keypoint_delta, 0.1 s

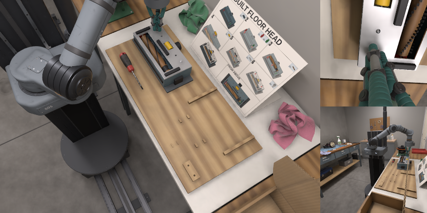R -14 791 783, 0 100 -1, -17 -1 -99, 9. Base. Camera 894, 0 89 45, 100 0 0

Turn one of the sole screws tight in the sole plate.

R499499500508500486492500513 B500500500
